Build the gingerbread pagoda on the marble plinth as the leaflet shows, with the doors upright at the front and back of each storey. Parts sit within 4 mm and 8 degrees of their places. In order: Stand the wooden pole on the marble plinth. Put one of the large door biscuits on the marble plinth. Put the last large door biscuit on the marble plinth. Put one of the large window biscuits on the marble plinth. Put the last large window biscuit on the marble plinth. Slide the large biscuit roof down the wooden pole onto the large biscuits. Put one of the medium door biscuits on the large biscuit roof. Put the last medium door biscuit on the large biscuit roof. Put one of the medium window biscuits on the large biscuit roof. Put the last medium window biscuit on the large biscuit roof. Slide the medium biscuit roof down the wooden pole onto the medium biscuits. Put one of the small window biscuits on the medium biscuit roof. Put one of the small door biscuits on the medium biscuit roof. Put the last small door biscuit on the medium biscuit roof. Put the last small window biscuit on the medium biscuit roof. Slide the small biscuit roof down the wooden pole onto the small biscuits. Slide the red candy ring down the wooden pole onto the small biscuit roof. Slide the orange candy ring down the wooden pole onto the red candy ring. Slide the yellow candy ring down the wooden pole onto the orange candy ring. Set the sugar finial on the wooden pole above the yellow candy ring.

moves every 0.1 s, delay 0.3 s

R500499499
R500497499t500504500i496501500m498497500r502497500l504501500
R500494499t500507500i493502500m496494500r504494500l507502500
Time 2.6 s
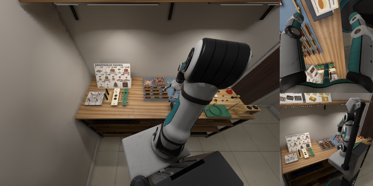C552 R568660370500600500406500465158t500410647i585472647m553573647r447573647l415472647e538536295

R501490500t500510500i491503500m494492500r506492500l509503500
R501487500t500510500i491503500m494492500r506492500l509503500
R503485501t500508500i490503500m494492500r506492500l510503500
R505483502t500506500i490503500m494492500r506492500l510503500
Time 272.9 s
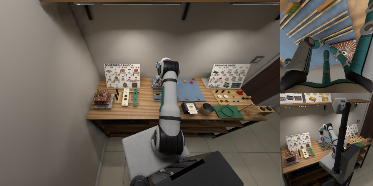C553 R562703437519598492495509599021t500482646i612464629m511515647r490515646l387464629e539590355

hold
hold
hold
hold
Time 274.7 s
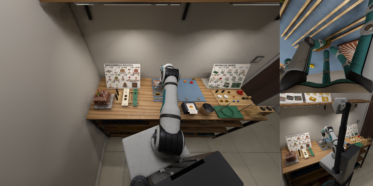C553 R570716439519598491501509600021t500482646i612464629m511515647r490515646l387464629e544604358

Rt500501500m499498500r500499500
Rt500505500m497496500r502496500
Rm497496500
Rt500505500m497496500r503496500
Rt500505500m497495500r503496500
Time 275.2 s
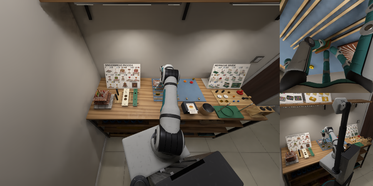C553 R570716440519598491501509600020t500482646i612464629m510514647r490515646l387464629e543604358

Rt500505500m497495500r503496500
Rt500505500m496495499r503496500
Rt500500499m499499499
Rt500508495i498500502m495493495r505494496l502500501
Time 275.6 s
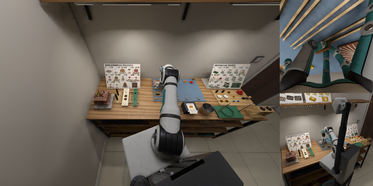C553 R570716440519598491501509600008t500489647i612464629m507509648r493510647l387464629e543604358

Rt500515490i495501504m491488491r508490491l505501504
Rt500521486i494502505m488484487r511486488l506502505
Ri494502505m488485488r510487489l506502505
Ri494502505l506502505
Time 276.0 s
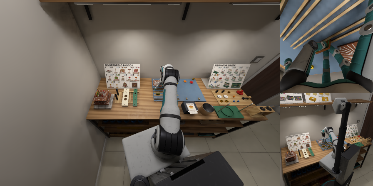C553 R570716440519598491501509600005t500489647i612464630m507508647r494508647l389464630e543604358

Rt500518488i494502505l506502505
Ri494502504l506502504
R500497498i494502504l506502504
R500490498i494502504l507502504
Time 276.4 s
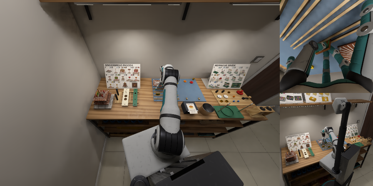C553 R570716440519598491501509600004t500491646i603466637m506508647r494508646l396466637e544604358

R499481499500499500500i493502504m489485489l507502504
R496471498500492501500i494502504l507502504
R492464496500484502500i495502502l506502503
R480458491500477503500
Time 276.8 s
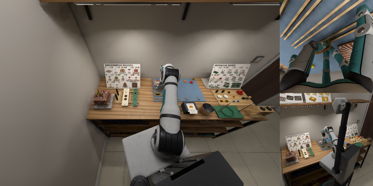C553 R570714440519598491501509600004t500491646i597468641m506508647r494508646l403469641e543602357

R467456487500472504500
R455459484500470504500i498501501m490485488l502501501
R448466482499471503500
R443472480499472503500
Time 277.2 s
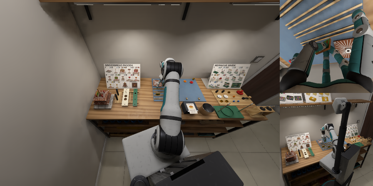C553 R562696437517599497469508595004t500491646i591471644m506508647r494508646l410471644e539582351

R442476479500472503500
R442479479500471502500
R441481479500471502500
R440483478500471502500
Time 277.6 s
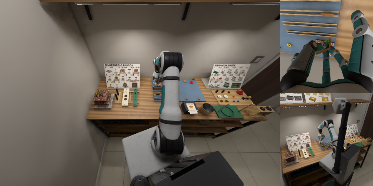C553 R539684429512599504432506573003t500490646i589471645m506508647r494508646l411471645e530566341

R441485478500471502500
R441487478500470502500
R441488478501470502500
R441488478501470502500
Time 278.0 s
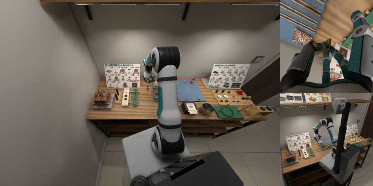C552 R513677421508599509407504538003t500490646i589471645m506508647r494508646l411471645e521556332

R441489478501470502500
R440490478501469502500
R441489478501469502500
R442489478501469502500
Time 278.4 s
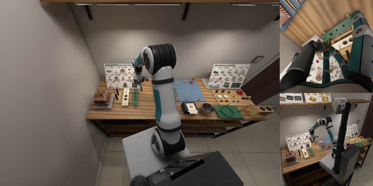C552 R487672412501599512400502494003t500490646i589471645m506508647r494508646l411471645e513551324

R442490479502470502500
R443493480502471502500
R446496481502471502500
R449499482502473502500
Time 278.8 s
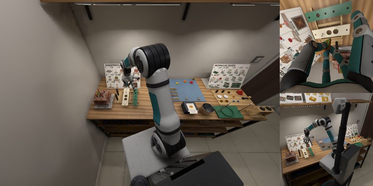C552 R461668403494599513413501450003t500490646i589471645m506508647r494508646l411471645e505550319

R453500484502475502500
R456502486502478502500
R459503486502479502500
R461503487502480502500
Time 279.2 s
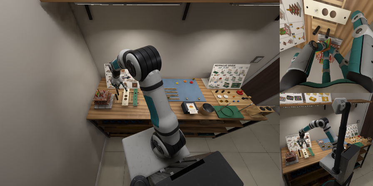C552 R439667395487598512440502420003t500490646i589471645m506508647r494508646l411471645e498552317

R463504488502482502500
R465505489502483502500
R467505489502484502500
R469504490502485502500
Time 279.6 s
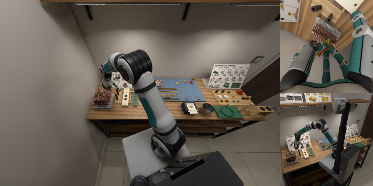C552 R421669390482598510466504406003t500490646i589471645m506508647r494508646l411471645e491556318

R471504491502486502500m491484489
R474504491502487502500
R477504492502489502500
R486502495501493501500
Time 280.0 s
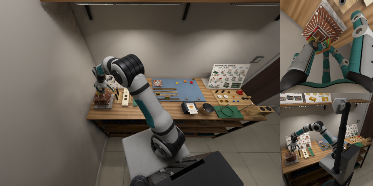C552 R408671386478597509486505401003t500490646i589471645m506508647r494508646l411471645e486559318

hold
hold
hold
hold
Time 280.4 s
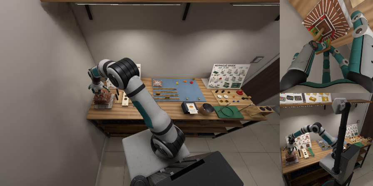C552 R400673384476597507499507400004t500490646i589471645m506507647r494508646l411471645e481563318

hold
R503499500
hold
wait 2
R501499500
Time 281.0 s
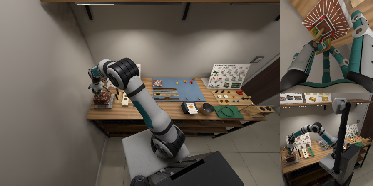C552 R400673384476597507499507400004t500490646i589471645m506507647r494508646l411471645e481563318

R501502500500501500500
R501504501500502500500
R501504500
R501503500
hold
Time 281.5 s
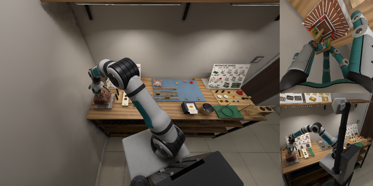C552 R400674384476597507498507400004t500490646i589471645m506507647r494508646l411471645e481564319

R502500499
hold
R503500499
R502501500
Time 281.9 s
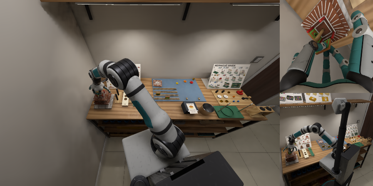C552 R400676385476597508497507400004t500490646i589471645m506507647r494508646l411471645e480564319

R502502500
R501503499500500499500r508486490
R500504499500501498500
R499505499500501497500
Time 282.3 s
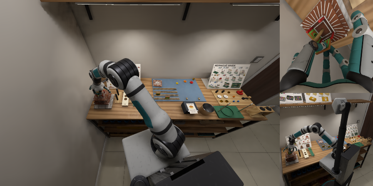C552 R400676385476597508497507400004t500490646i589471645m506507647r494508646l411471645e480565319

R500505499500500497500
R501504500
R501504499500500499500
R501505499
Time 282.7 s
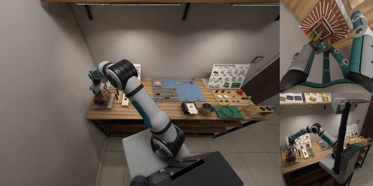C552 R400679385479598508497507400004t500490646i589471645m506507647r494508646l411471645e478567320

R501505499
R501504500
R501504499
R502504499
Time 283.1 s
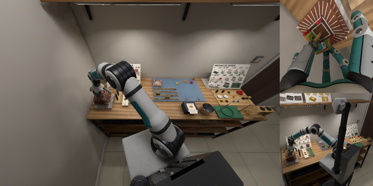C552 R400681385481598508497507400004t500490646i589471645m506507647r494508646l411471645e477568321

R502504499
hold
R501500500
hold
